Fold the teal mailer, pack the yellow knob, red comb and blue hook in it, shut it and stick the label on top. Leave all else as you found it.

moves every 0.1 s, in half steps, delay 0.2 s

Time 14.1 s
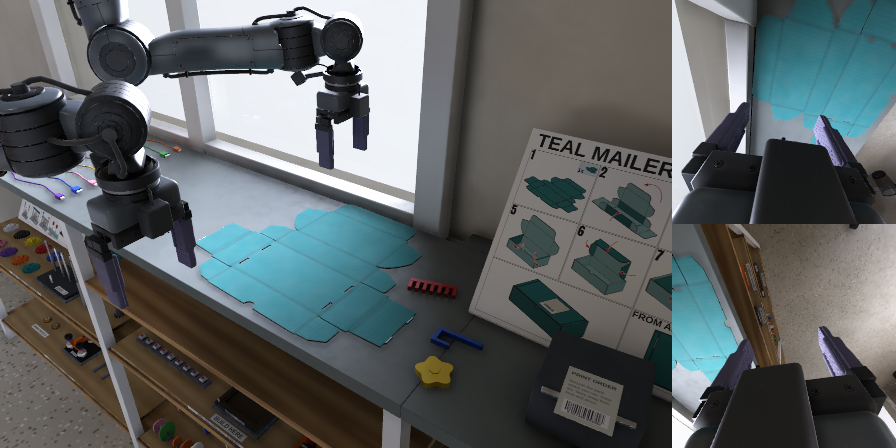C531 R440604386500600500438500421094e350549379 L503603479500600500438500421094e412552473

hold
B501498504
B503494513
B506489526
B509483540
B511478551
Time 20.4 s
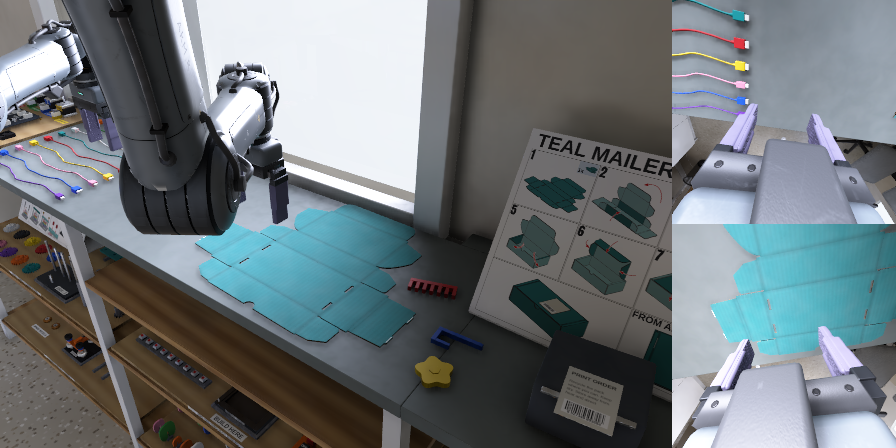C531 R467617449500600500577500436094e464556359 L377611517500600500577500437067e369557427

R571552441 L599520459500502498488
R571552443 L597522459
R564550447500502498500 L599522461500500500488
R543548463 L599520461
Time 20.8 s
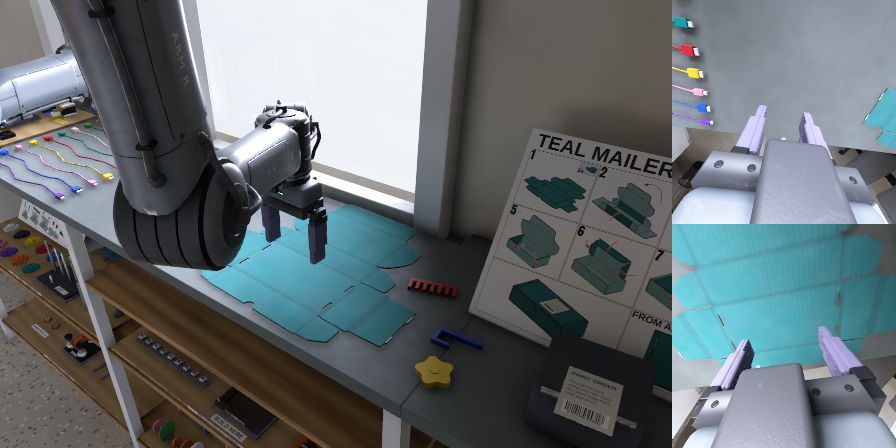C531 R483628436500600500576500435094e466557348 L398615508500600500577500436043e369558423

R521544484 L599520461500502498488
R506532496 L597520461
R500520498 L599520461500502500490
R498514496 L599520459
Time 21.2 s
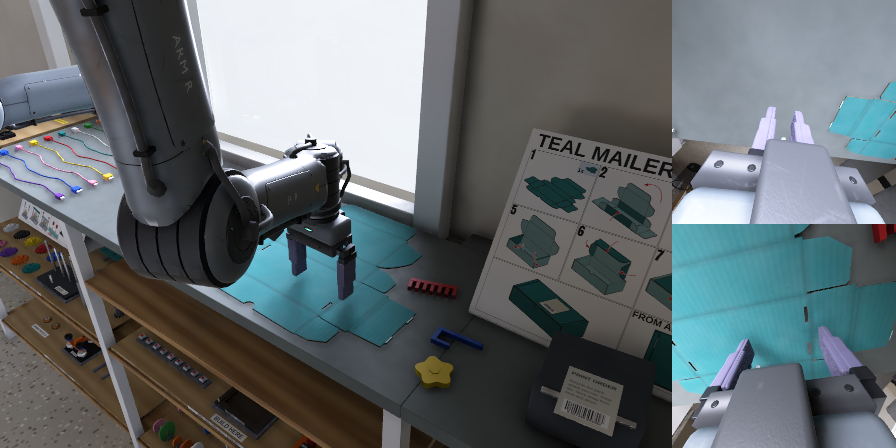C531 R492638427500600500575500434094e469558344 L417619500499600500577501436025e370558424

R496514496 L597522461500500498492
R486514503 L587534466498500498500
R473514512 L570546473
R462514521 L541548487
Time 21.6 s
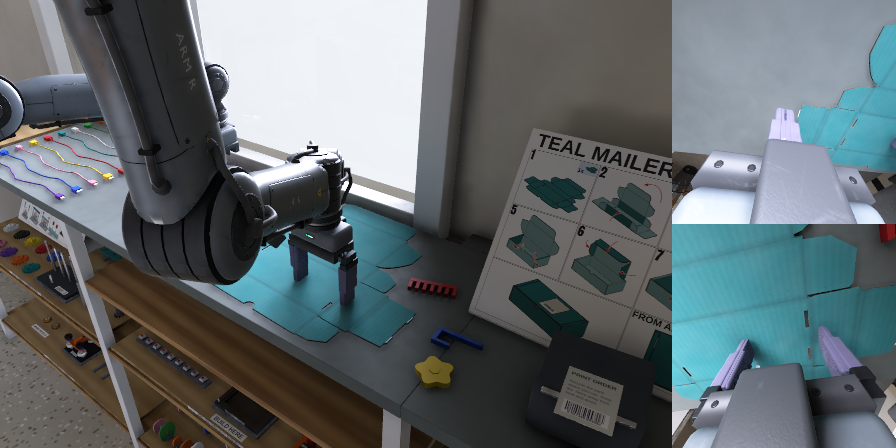C531 R493641427500600500576500434094e469557345 L442625490500600500576501435000e377557428

R458516523 L514542499
R456516523 L500526502
R460516519
R473518508
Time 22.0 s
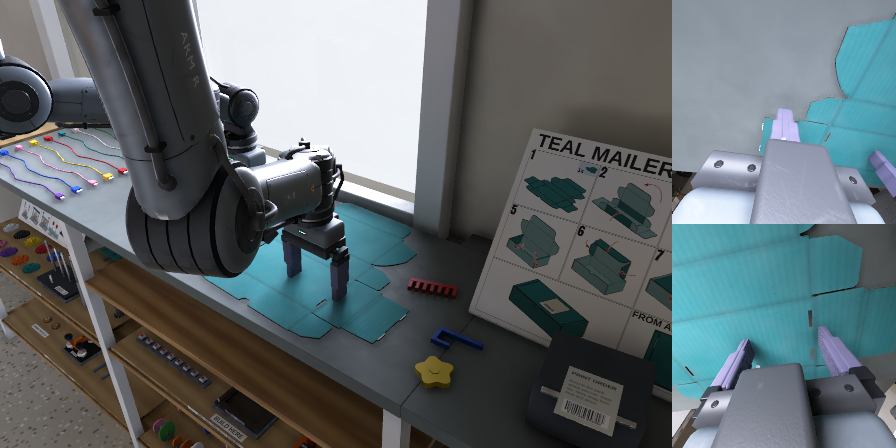C531 R489641431500600500575500434094e469557347 L453635486500600500576500435000e386555431

R484520499
R490520493
hold
hold
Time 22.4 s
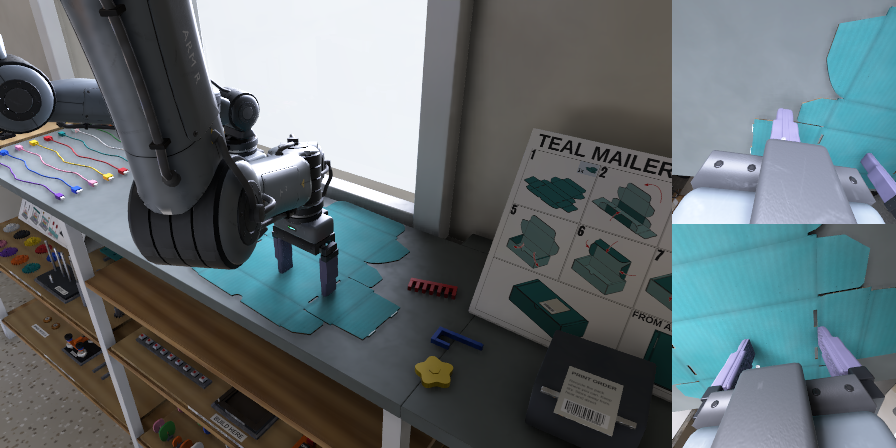C531 R485641434500600500576500434092e469557349 L453636487500600500576500435000e386555431

hold
hold
hold
L494500500
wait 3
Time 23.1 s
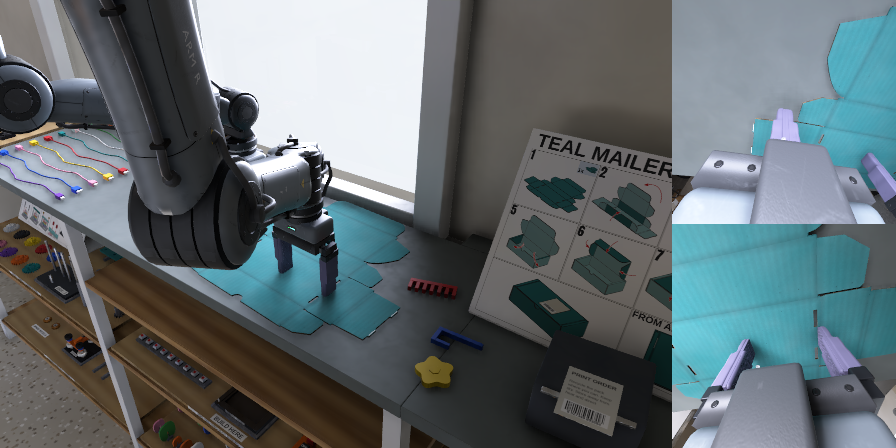C531 R485641434501600500576500434092e469557349 L453636487500600500576500435000e386555431

L504514494502502500500
L513526491502504500500
L511528491
L504520494
L505512492
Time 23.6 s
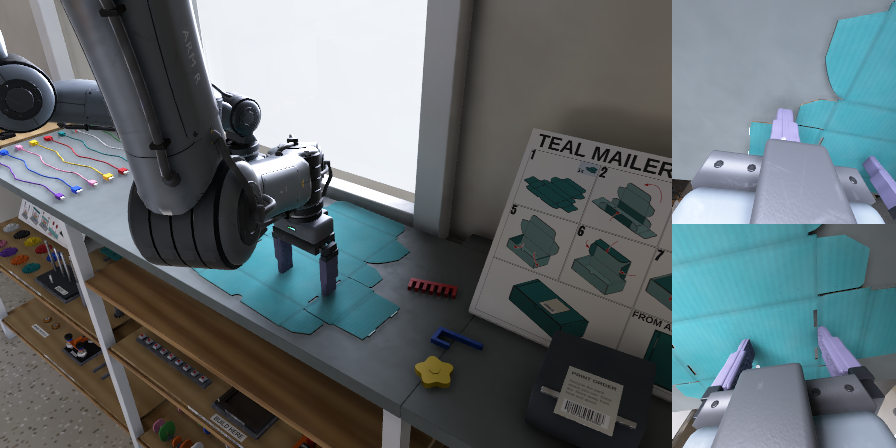C531 R485641434501600500576500434092e469557349 L454638486500600500575500434000e387555432

L509504491
L507496490
L500488494
L502484494
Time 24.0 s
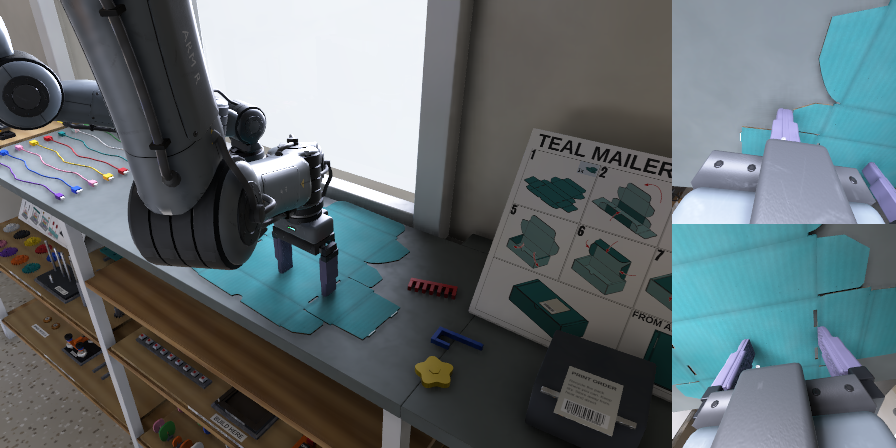C531 R485641434501600500576500434092e469557349 L456641484500600501575500433000e389554432

L503482492
L507478490
L509478489
L511480485
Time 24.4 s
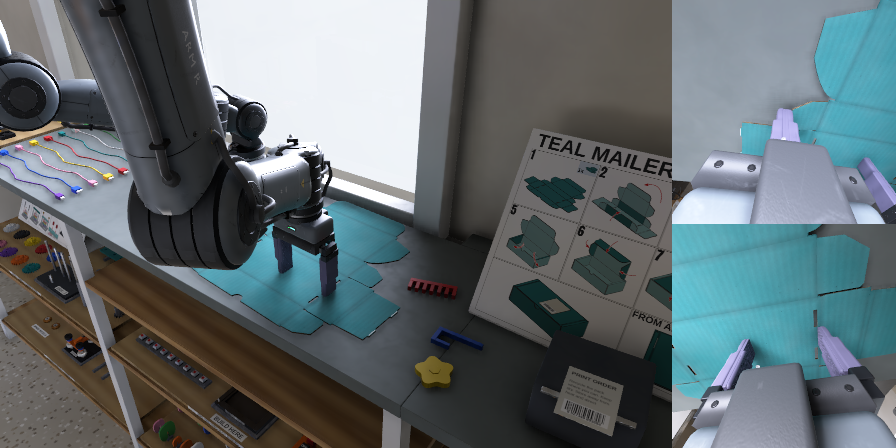C531 R485641434501600500576500434092e469557349 L457638484500600501575501434000e388554432

L513482485
L513486483
L515488481
L520496477
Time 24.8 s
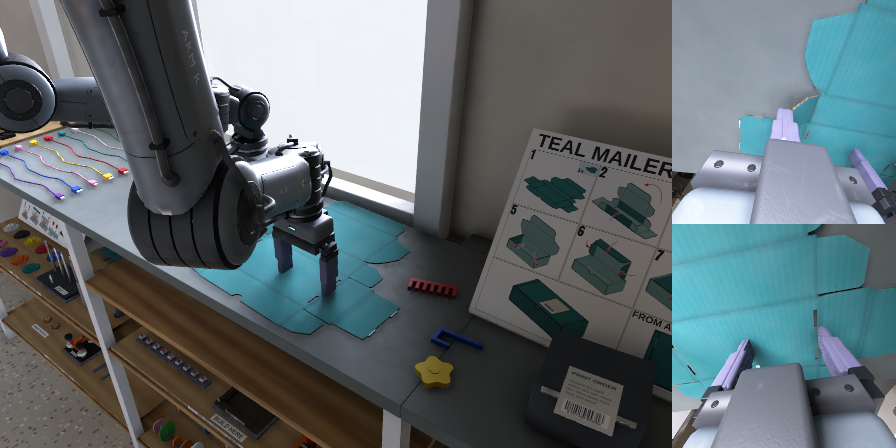C531 R485641434501600500576500434092e469557349 L458633482500600501575501434000e387555431

L524502476
L524504474
L526506474
L526512472
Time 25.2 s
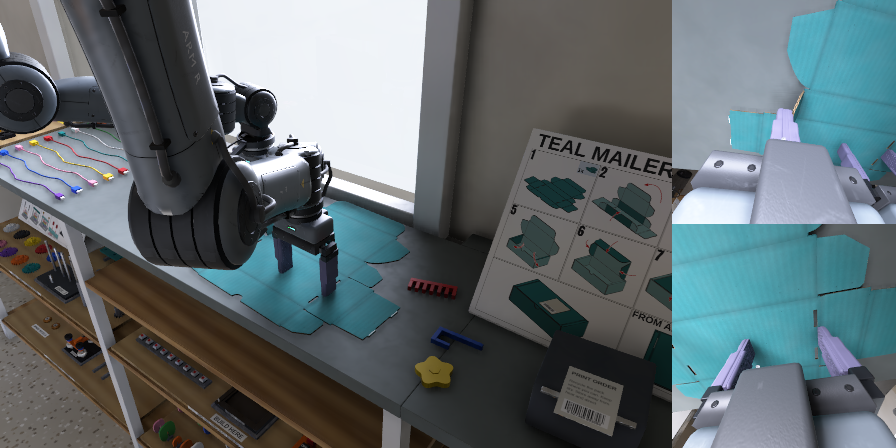C531 R485641434501600500576500434092e469557349 L463632478500600501575500433000e389554430

L524518476
L518526479
L513530485
L507526490
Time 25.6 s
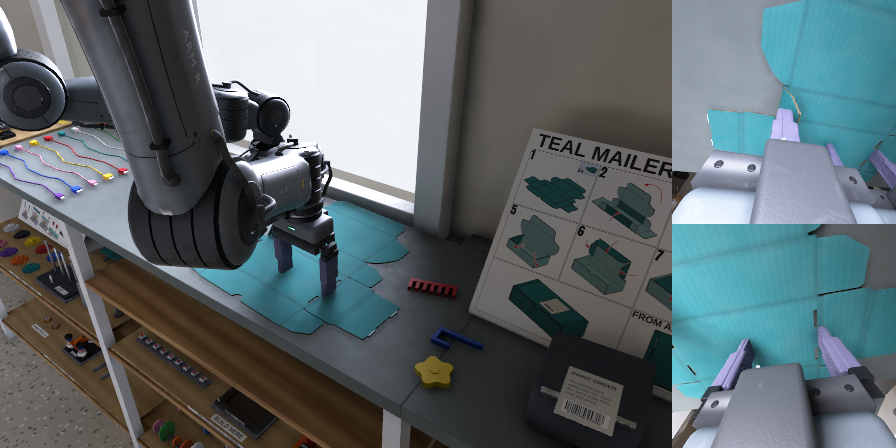C531 R485641434501600500576500434092e469557349 L469634473500600501575500433000e393553429

L498516494
L487488489
L471462480
L448462468
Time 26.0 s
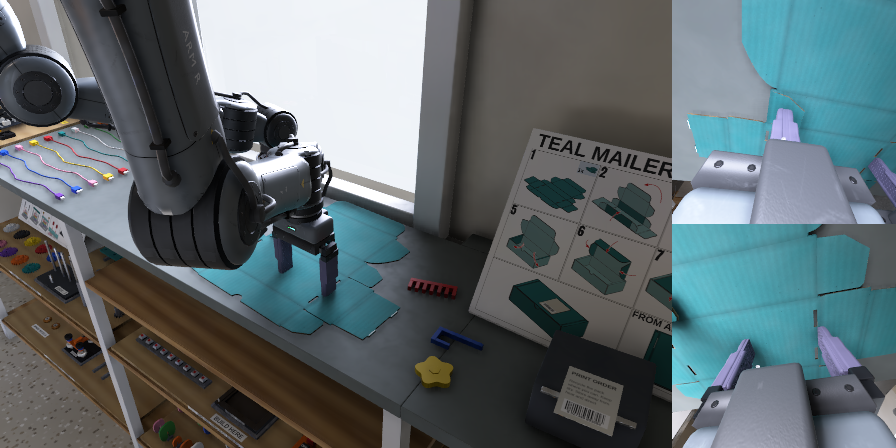C531 R485641434501600500576500434092e469557349 L471639470500600501575500433000e397552430

L427474460
L412490467
L405502481
L403508489
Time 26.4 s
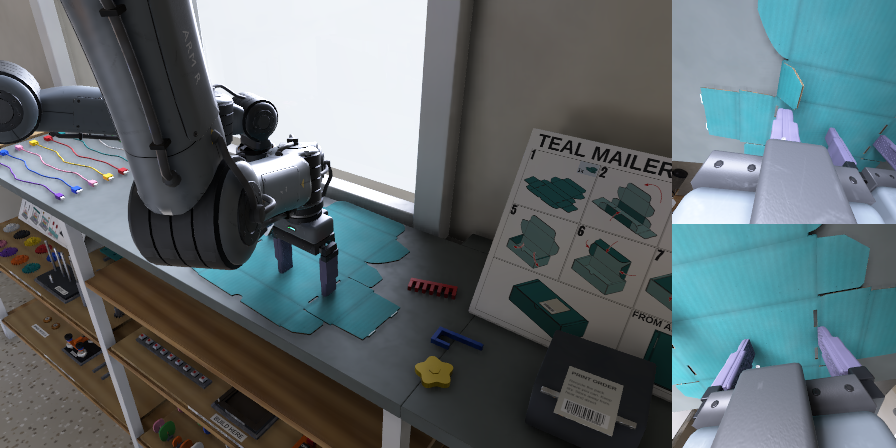C531 R485641434501600500576500434092e469557349 L462632464501600501575500433000e383556423

L402508491
L406508491
L415512489
L441518485500500502500
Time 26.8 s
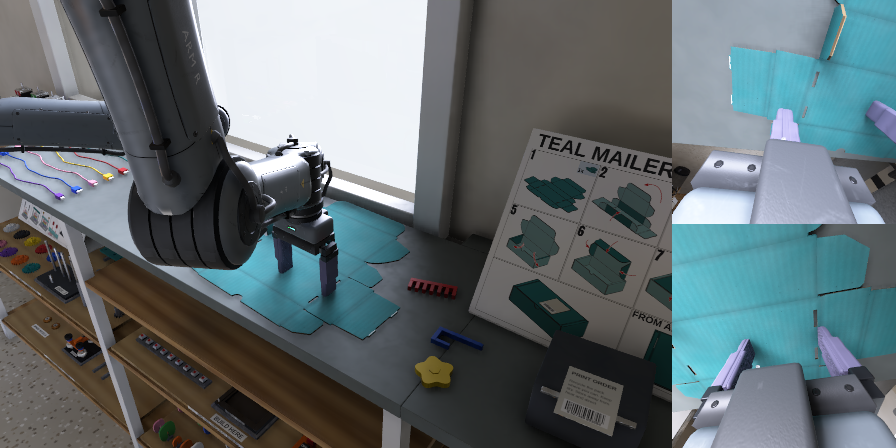C531 R485641434501600500576500434092e469557349 L444632462501600501575500433000e366558415

L465522483
L485514489
hold
L498500500
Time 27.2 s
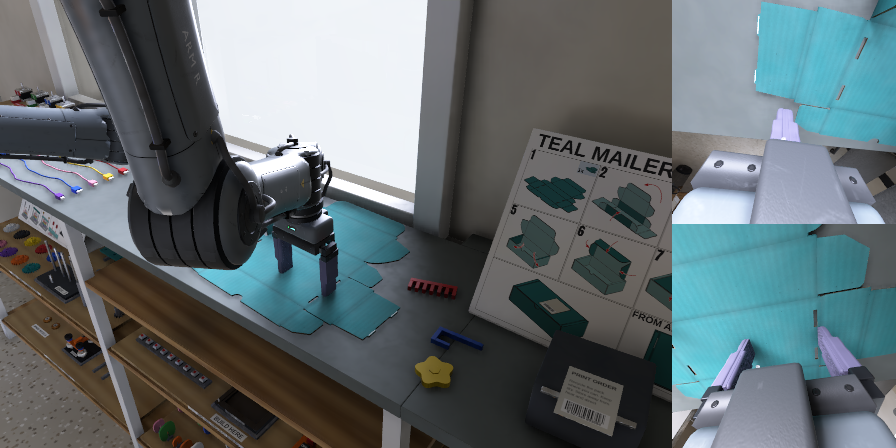C531 R485641434501600500576500434092e469557349 L429636459500600500575500433000e357557409

hold
L498502498
L502514496
L506524494498502500500
L505524492
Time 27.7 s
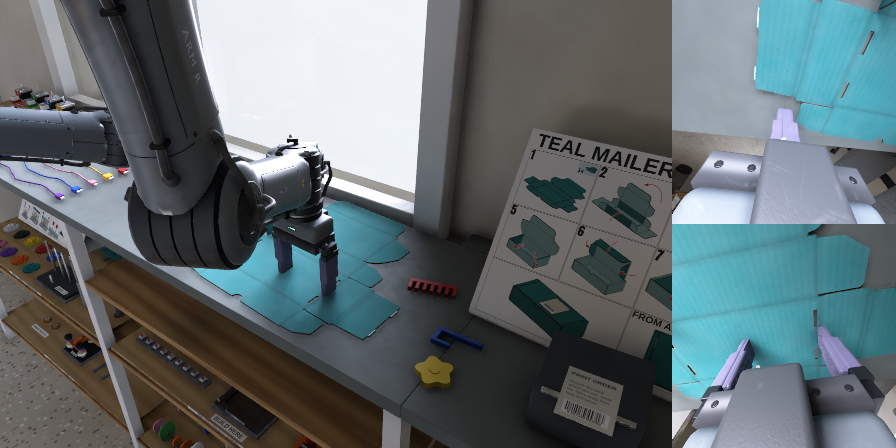C531 R485641434501600500576500434092e469557349 L428637458500600501575501433000e356557409

L502518494
L505512490
L509504489
L507496490
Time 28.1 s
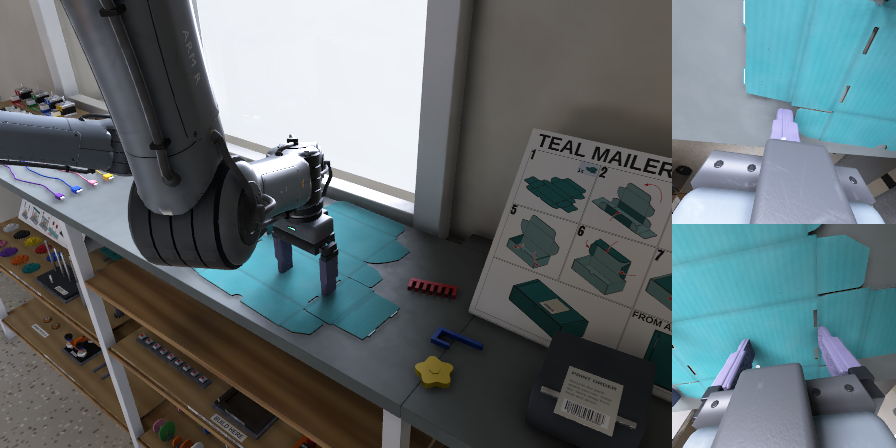C531 R485641434501600500576500434092e469557349 L430641457500600500574500433000e359557409

L502490494
L502482494
L505480492
L507478490
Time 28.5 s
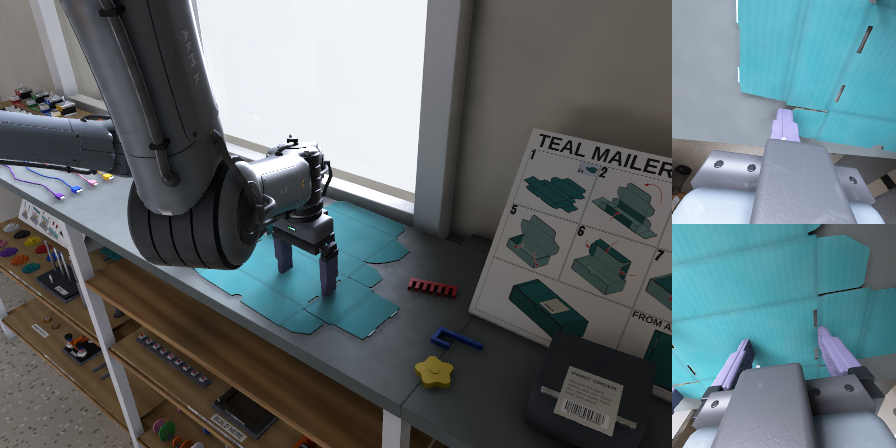C531 R485641434501600500576500434092e469557349 L431641456499600500574500433000e359557410

L509478489
L511480487
L513482485
L515484483
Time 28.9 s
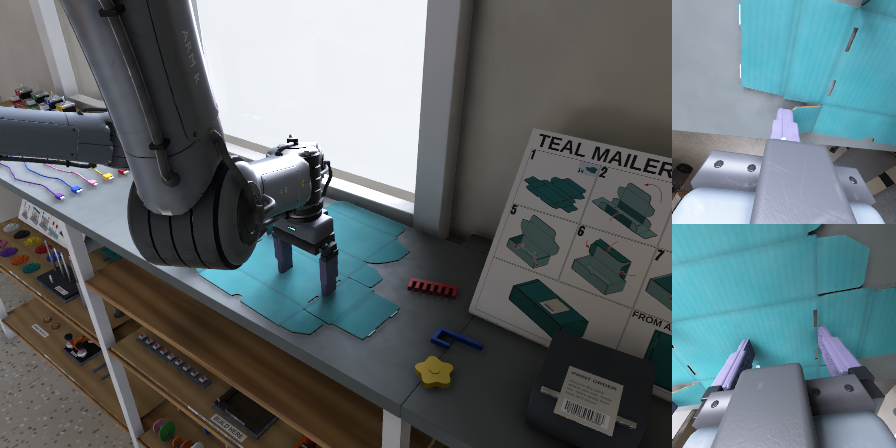C531 R485641434501600500576500434092e469557349 L432636455499600500574501433000e358557410

L517488481
L520494477
L524502474
L524504476
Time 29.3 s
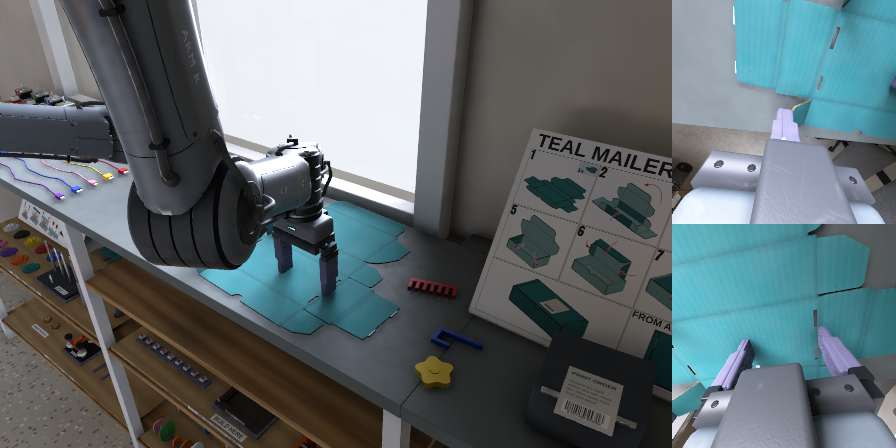C531 R485641434501600500576500434092e469557349 L435632453499600500574501433000e357557411

L526504474
L526512472
L524518476
L518526479
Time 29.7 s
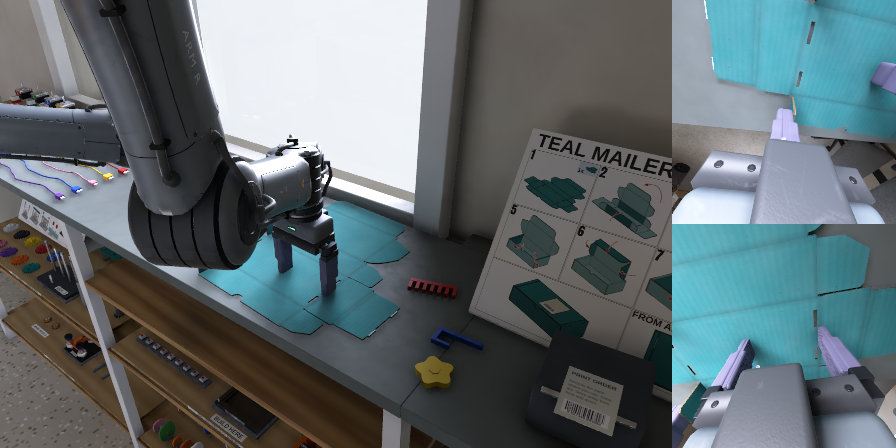C531 R485641434501600500576500434092e469557349 L441632447500600500574500433000e360557413

L513530485
L507526488
L504518496
L508498507
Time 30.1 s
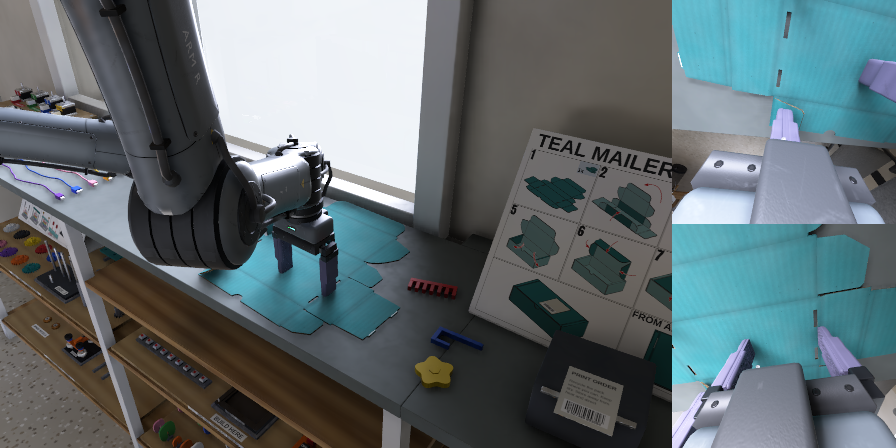C531 R485641434501600500576500434092e469557349 L445636443500600500574500433000e364558413

L517480519
L532474531
R492516495 L541480535500500500540
R504494502 L543488519500500500540
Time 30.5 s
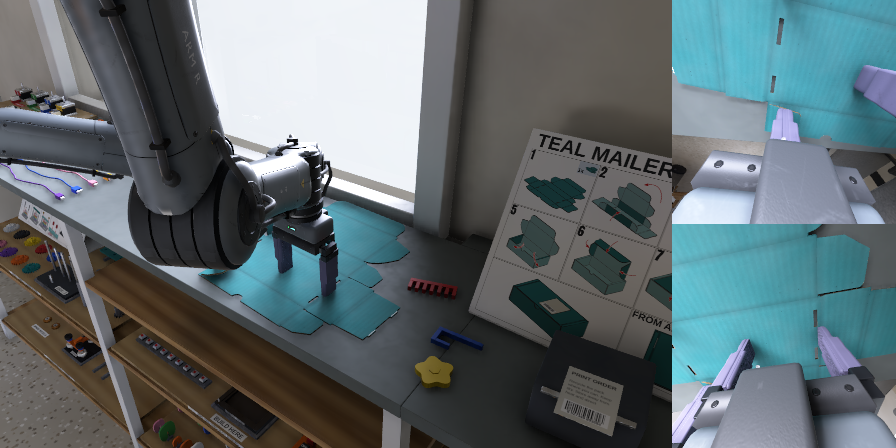C531 R485641434501600500576500434092e469557349 L448638444500600500574500433000e367558414

R517468507500500500460 L540496499500500500540
R541452493500502500460 L545506485500500500540
R560456472500504500460 L549512484500500500540
R581476468500504500460 L531524488500500500540
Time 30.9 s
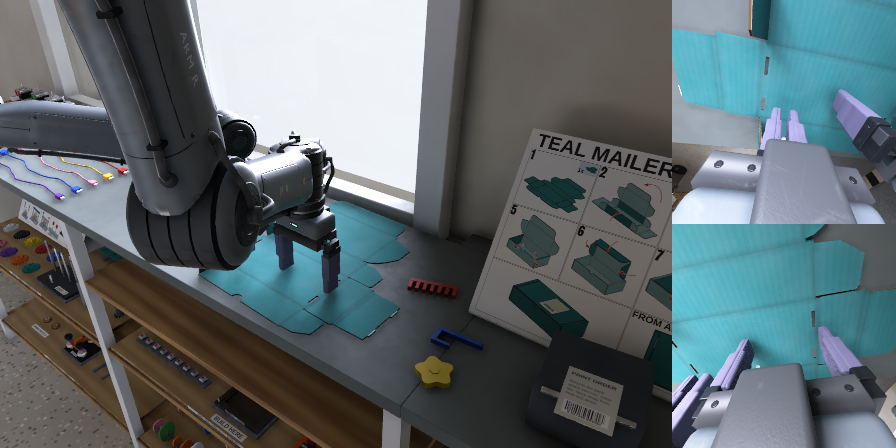C531 R487638434500600500576500434094e469557349 L457634448500600500574500433019e376558417

R596496479500502500460 L510532495500500500536
R599506487500500500460 L500528500
R593510489500500500460 L498520500
R571518493500500500460 L494516500
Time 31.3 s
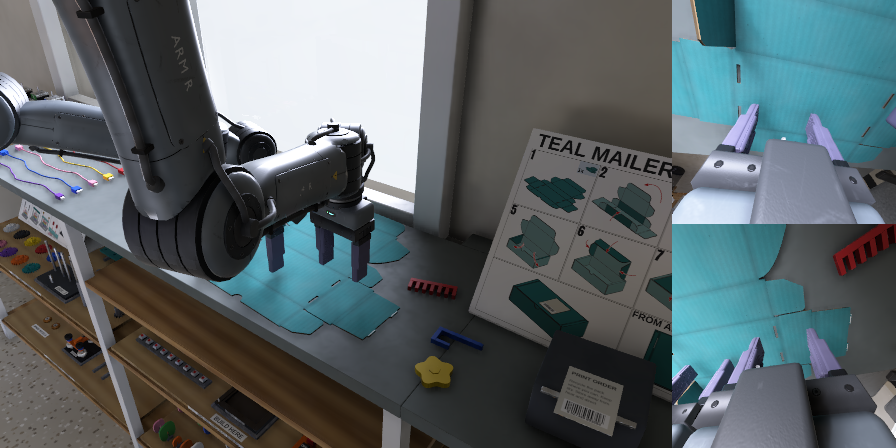C531 R501632429500600500574500433063e470557348 L464638446499600500574500433069e384556418

R544524499500500500471 L492518497
R520518500
L492520497
hold
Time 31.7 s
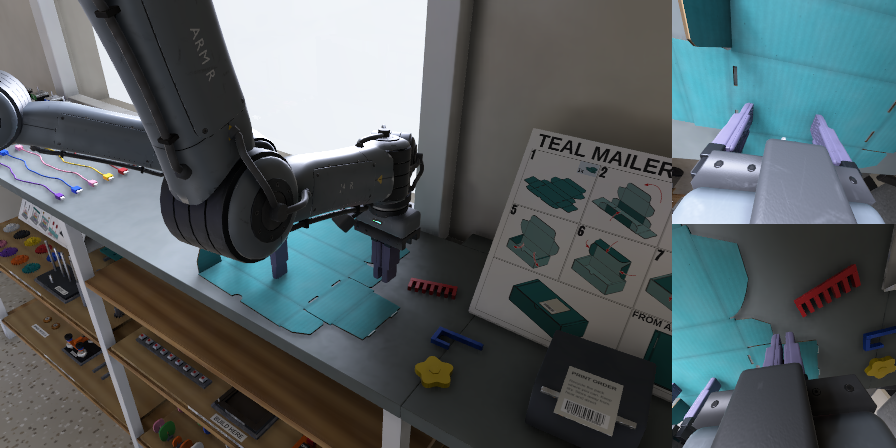C531 R519635427499600500574501433000e476556352 L464641446500600500574500433084e384556418

hold
hold
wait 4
R496514502498498500500e514498503
R492526505
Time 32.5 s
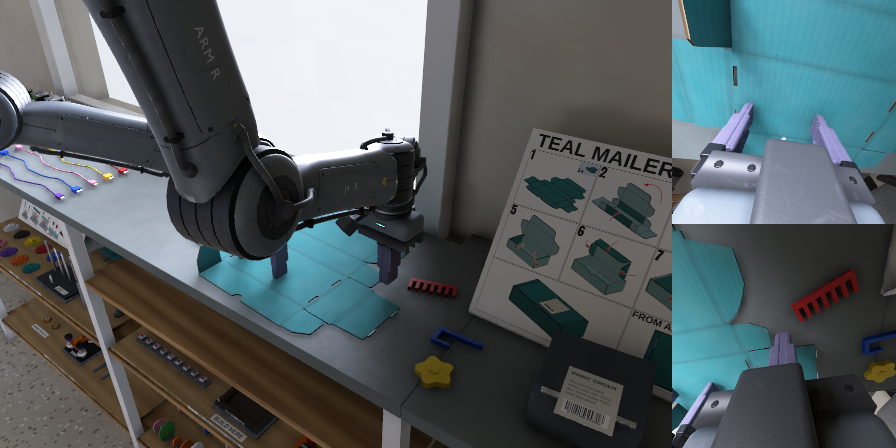C531 R520636427500600500574500433000e477556352 L464641446500600500574500433084e384556418

R494524504
R494518504
R492510505
R487502509
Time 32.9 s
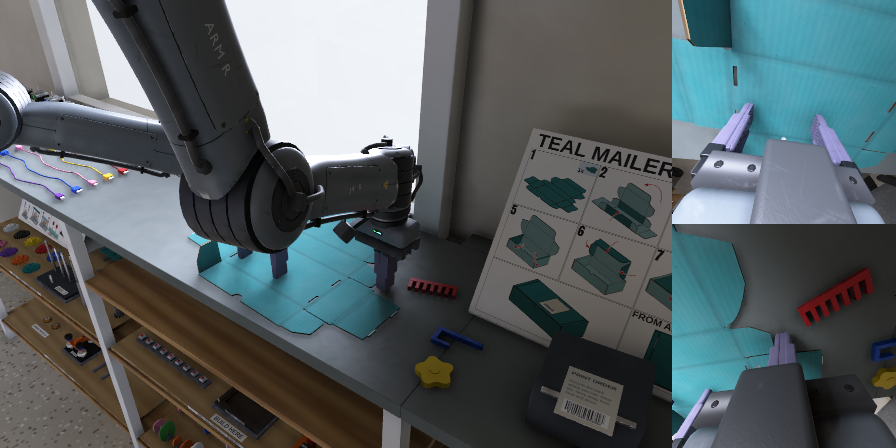C531 R519641428500600500575500433000e479555354 L464641446500600500574500433084e384556418

R489496507
R494490502
R494484502
R492480503
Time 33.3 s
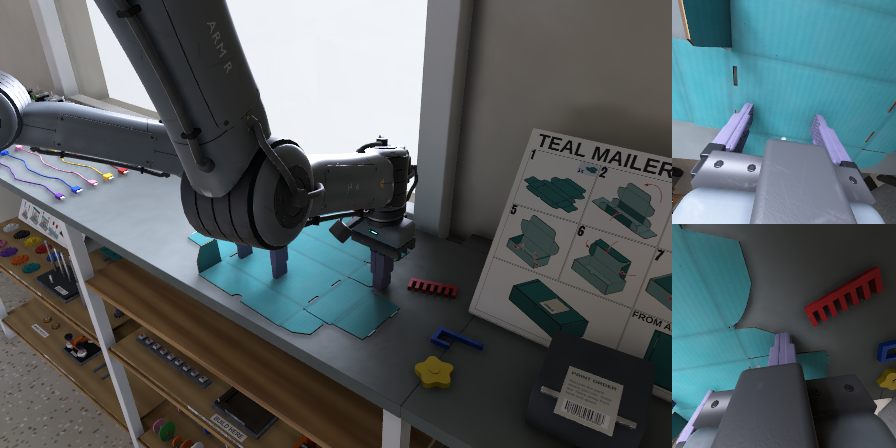C531 R517641430500600499575499433000e479555355 L464641446500600500574500433084e384556418

R490478505
R487478509
R485482511
R483482513
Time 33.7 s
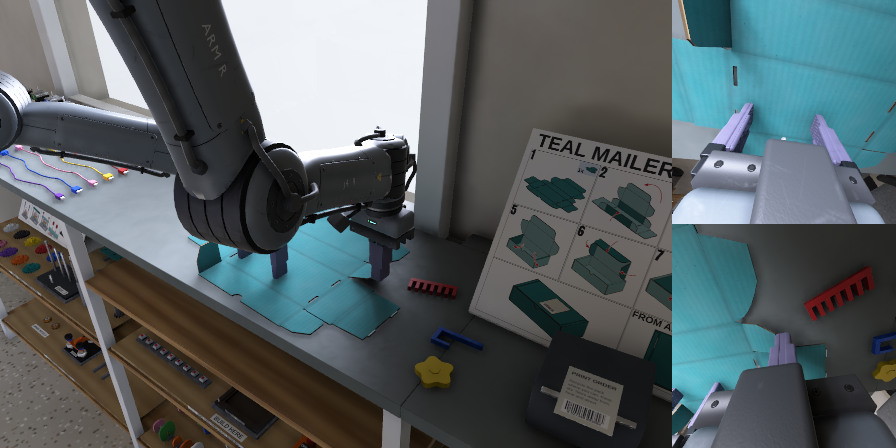C531 R517636430500600499575499433000e478556354 L464641446500600500574500433084e384556418

R481484515
R479488516
R475496518
R470502522
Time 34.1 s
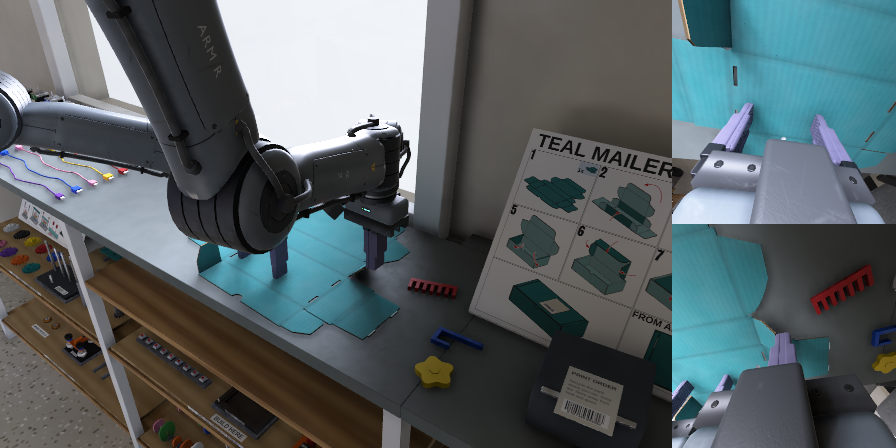C531 R514632432500600499574499433000e476556354 L464641446500600500574500433084e384556418

R470504522
R470504524
R470512526
R472520522
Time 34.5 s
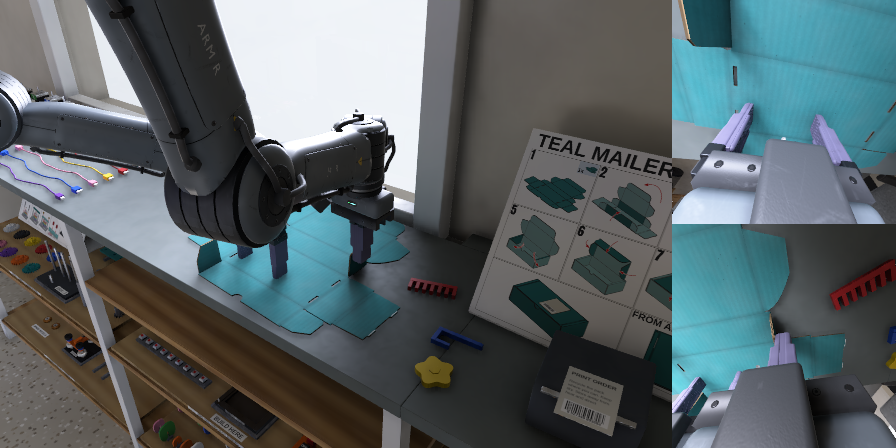C531 R508632437500600499575500433000e475556357 L464641446500600500574500433084e384556418

R477526516
R483530513
R489526507
R494514504500500500512
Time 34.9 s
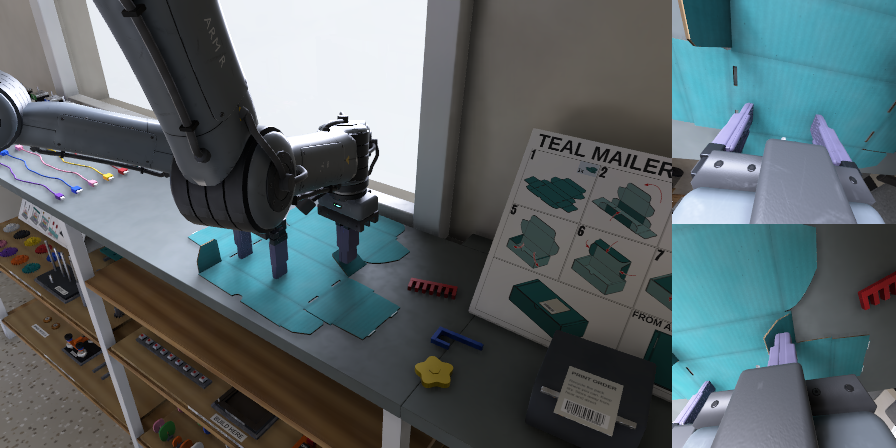C531 R503637442500600500575500433000e475555360 L464641446500600500574500433084e384556418

R498484504498500502500
R502456506494500504526
R510440507491500507500
R520442506489500509500
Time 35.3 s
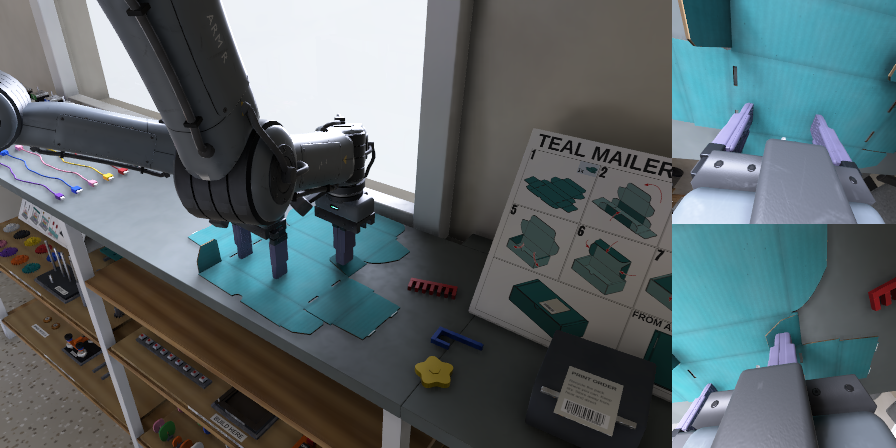C531 R502636444499600498575499433004e476554363 L464641446500600500574500433084e384556418

R536474499487500511500
R547510494485500513500
R531532490489500509500
R509540493
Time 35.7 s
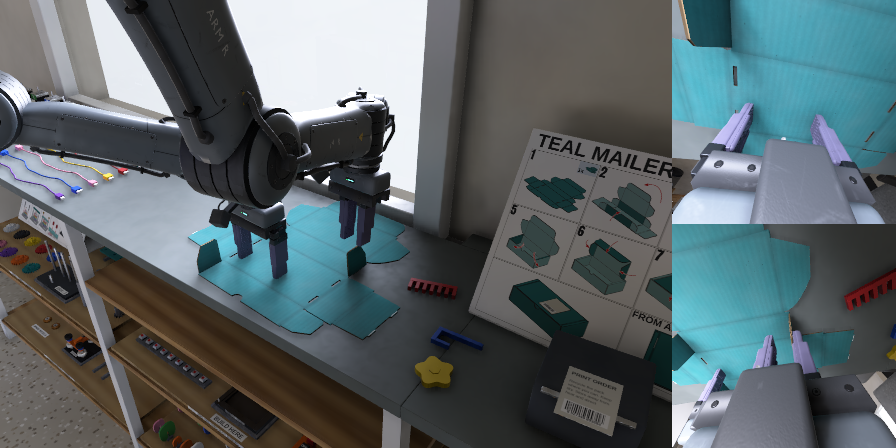C531 R508628444492599490575500433026e476552369 L464641446500600500574500433084e384556418

R497542490498500500497
R496532494500500500497
R498518498
hold
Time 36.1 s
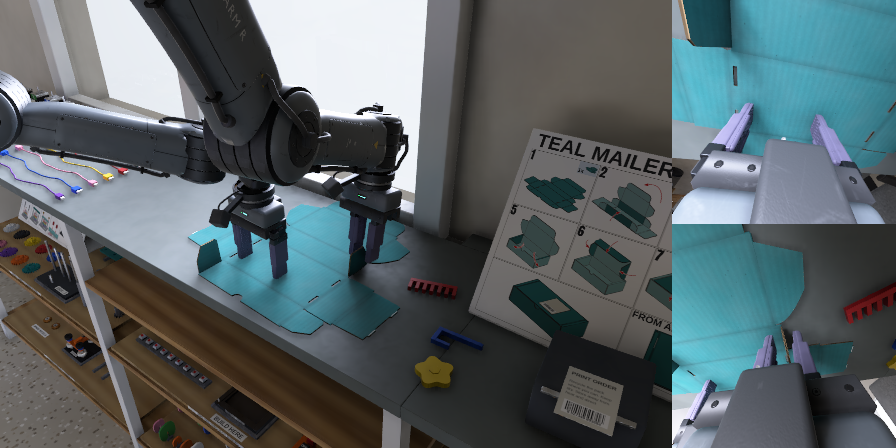C531 R510636443489598486575499434026e481549374 L464641446500600500574500433084e384556418

R500500498
R500500498500500500492
hold
R498500498500500500494
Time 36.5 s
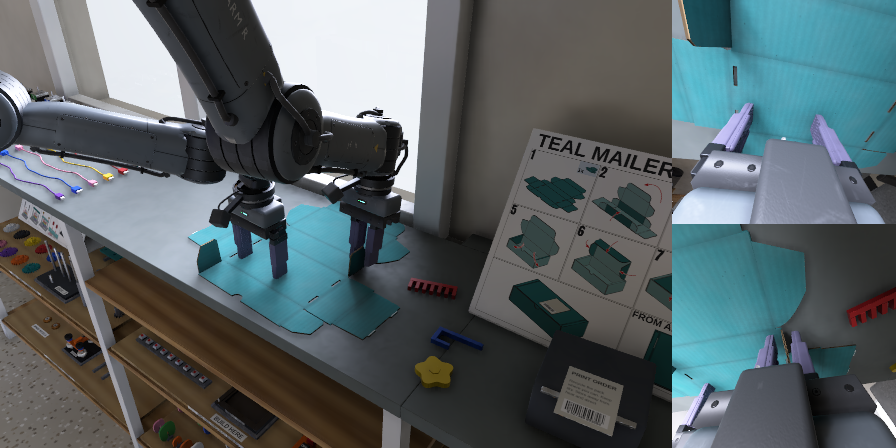C531 R510637443489598487575500434017e482549375 L464641446500600500574500433084e384556418

R498500498
R498500498500500500497
hold
hold
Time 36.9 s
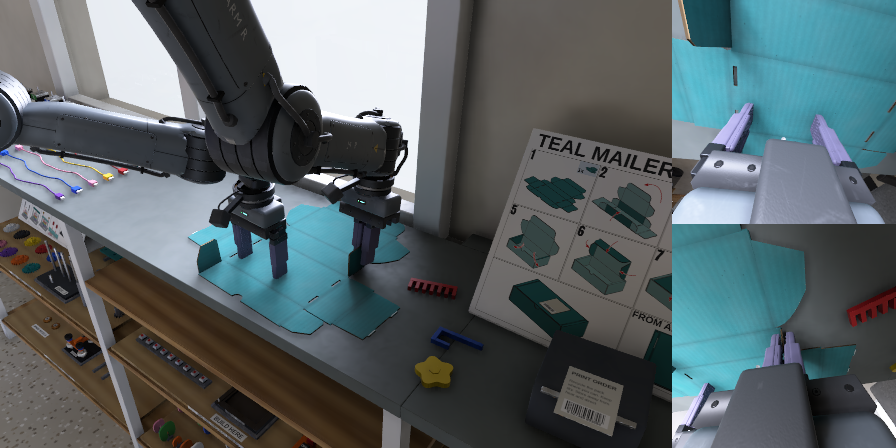C531 R510637443489598487575500434007e481549374 L464641446500600500574500433084e384556418

hold
R500496496511500489497
R498490494524500478500
R497488492528500474500 L490520497500500500500
R495488492528500476500
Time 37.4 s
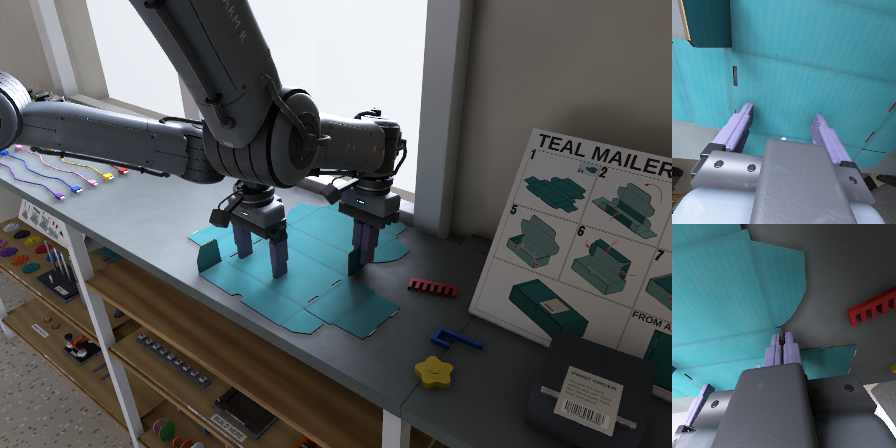C531 R510637443492599490575499433006e480550371 L464641446500600500574500433084e384556418

R495488492528500476500
R493488491528498474500
R493488491528498474500
R491488489530500476500
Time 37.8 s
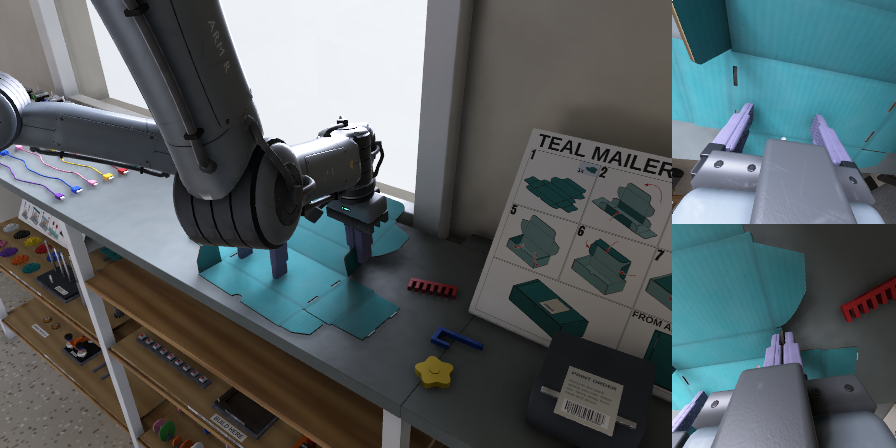C531 R509634442511599511574499433006e478556352 L464641446500600500574500432084e384556418

R489490489530500476500
R487490487528500476500
R487492487528500476500
R487494487528500476500e520490473
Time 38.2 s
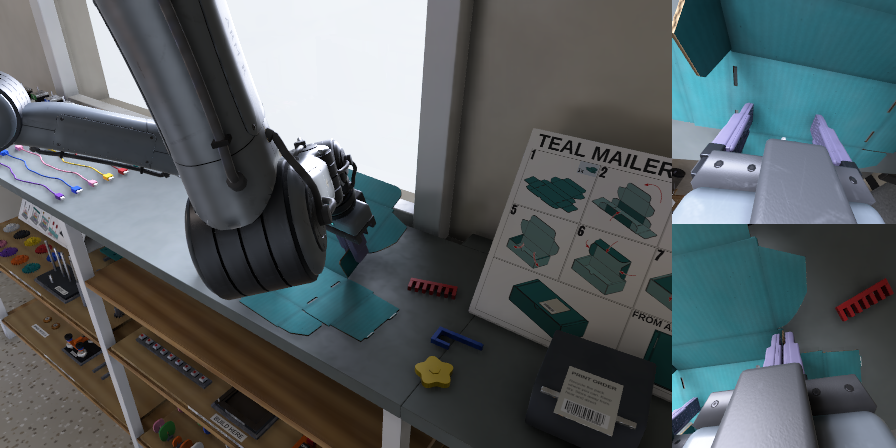C531 R508632440529590532575500433006e484555336 L464641446500600500573500432084e384556418

R487496485528498474500
R485498483526498476500
R480502476517500483500
R474508470509500491500
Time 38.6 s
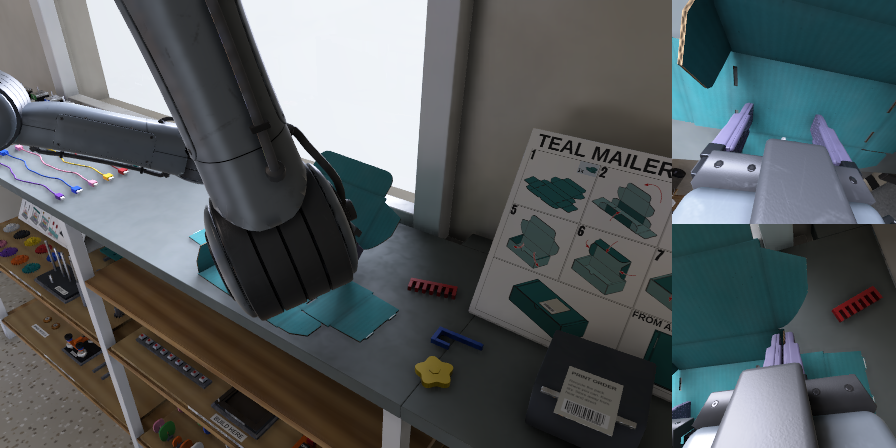C531 R506630438545574550575500434006e488553330 L464641446500600500573500432084e384556418

R472512470504500496500
R476514472502500498520
R483510481502500498500 L492520501
hold
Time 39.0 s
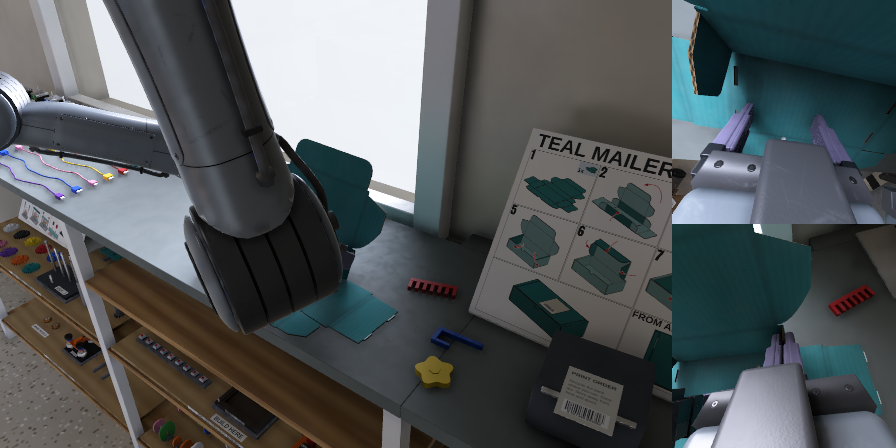C531 R502631434551564557575499434006e485554328 L464641445500600500573500432083e384556418

hold
hold
R500502500
R498500496498500502500
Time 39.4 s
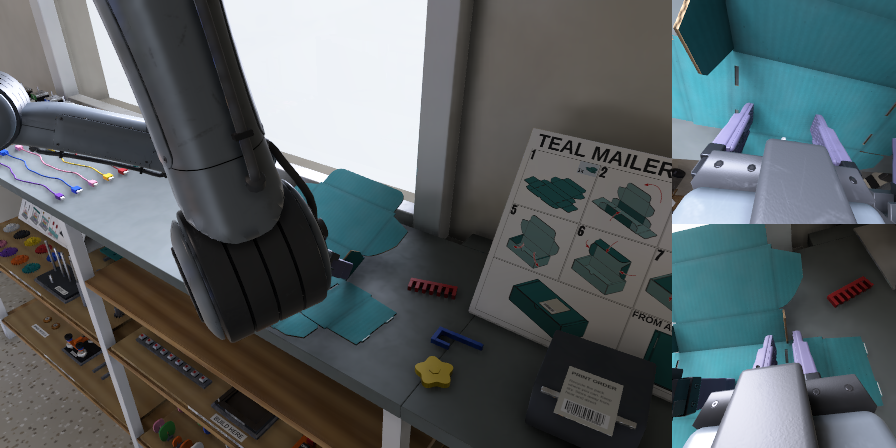C531 R500632431552563558575500434027e484554326 L464641445500600500573500432083e384556418

R486490479489500509500
R475482460479500516496
R477486456474500522500
R487492463474500524492e524486472
